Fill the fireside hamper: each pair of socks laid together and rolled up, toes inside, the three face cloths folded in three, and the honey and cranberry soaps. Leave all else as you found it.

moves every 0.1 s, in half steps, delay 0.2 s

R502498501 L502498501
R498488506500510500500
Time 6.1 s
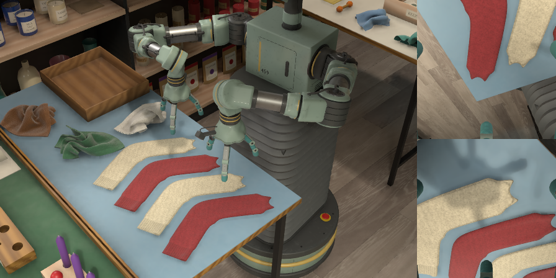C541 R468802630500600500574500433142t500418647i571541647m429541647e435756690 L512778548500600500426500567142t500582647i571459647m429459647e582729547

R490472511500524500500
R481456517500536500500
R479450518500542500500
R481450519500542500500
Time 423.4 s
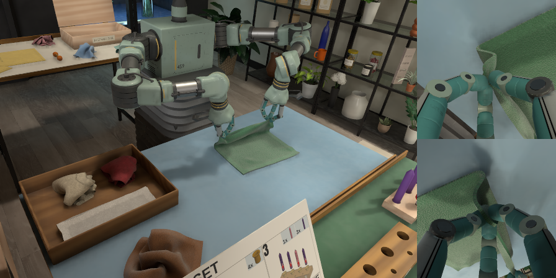C533 R523660508518594528529467590002t500493648i514503649m497505648e443604476 L571657537492599513554515417001t500511646i504496643m493494645e600586596

R511512482509496513500 L515516475512500508500
R511514484507496512500 L515520477512500508500
R511514484509496513500 L515520477512500508500
R511516484509496513500 L514520479512500508500
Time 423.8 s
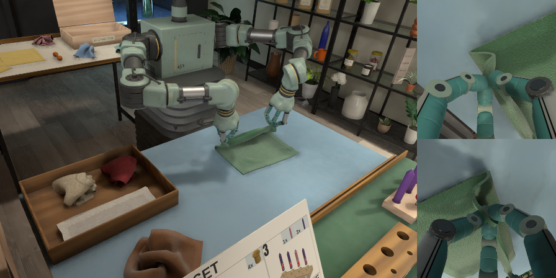C533 R525662504510593535530464588002t500493648i514503649m497505648e448604476 L574659532487597521553525419001t500511646i504496643m493494645e597587589

R509516484509496513500 L512520479512500508500
R508518486507496510500 L512524480510500507500
R508520488507496510500 L511528482511500505500
R507524490507496510500 L510532486511500505500
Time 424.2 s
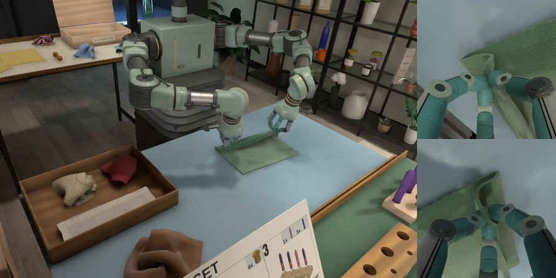C533 R527665501502591541530461587002t500493648i514503649m497506648e455605478 L577664528482594529551534421001t500511645i504495643m493494645e593591581

R507522491507498512500 L508530488511500505500
R504514495 L507520491507500504500
R501506498
hold
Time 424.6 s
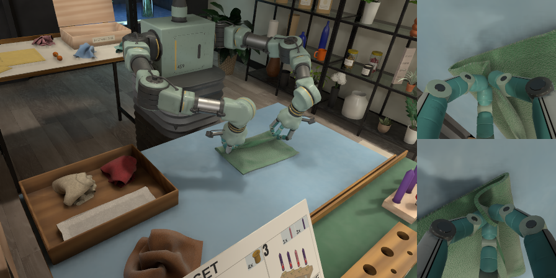C533 R528669499495589545531459585002t500493648i514503649m497506648e461606480 L579669525478591535550542424001t500511645i504495643m493494645e588595574

R498500501500500500500
R498498501
hold
Rt500519489m521484482 Li489509492
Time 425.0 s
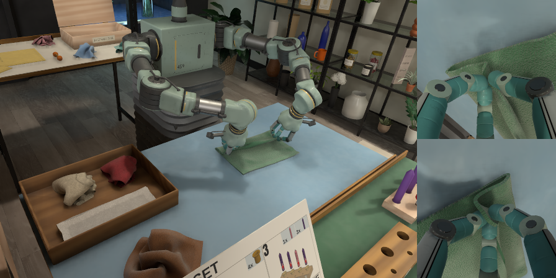C533 R528670499494589546532458585002t500493648i514503649m497506648e462607480 L579670525478591536549542424001t500511645i504495643m493494645e586597572

R499498502496500501500t500511492i478492487m513488488 L499498502496500499500t500492495i494506495m510508492
R500498500492500500500t500497497i493501494m497497495 L498498501495500496500t500502499i505499501m498501498
R500498500489500501500t500487499i503507497m486504498 L499500502493500496500t500509501i513495503m490496501
R501498498489500501500t500486500i504509498m484506500 L499500502493500496500t500510501i515493504m488495502
R502498499490500499500t500487501i506508500m485507501 L499500502491502495500i512494504m489495503
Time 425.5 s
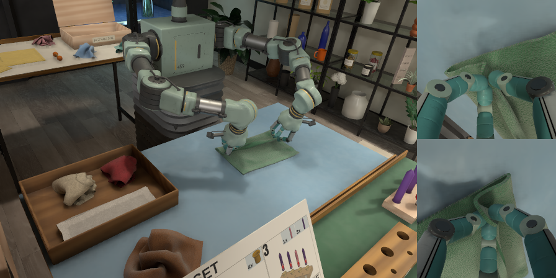C533 R529670498494590544532460586003t500492646i514503648m496505647e462606480 L579670525478591535550541423002t500512645i504496643m493494644e587597573

R502498499490502499500t500496500i504503500m493503501 L498500501491502495500t500504501i506497502
R503496497488502499500t500493500i508504500m492505500 L501498498490500493500t500507500i507496500m493496500
R504496493485502500500m495503500 L501496496490500493500
R507496491484502498500 L504496495488500492500m496498500
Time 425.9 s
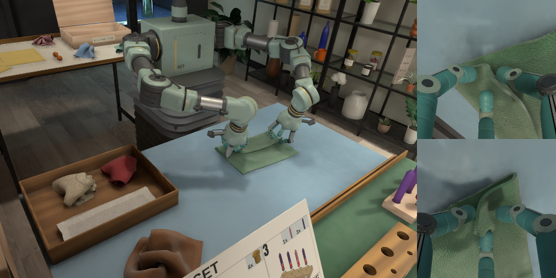C533 R529670497494592538532466588028t500478646i518511646m481511646e463605480 L579671524481593530550536421027t500522646i519489647m481489647e589596575

R507498491484502498500 L504496493488500492500i502499500
R507498491484502498500 L504496493488500492500
R507496490484502500500 L502496492488500492500
R510496486482502499500 L507494490486500492500
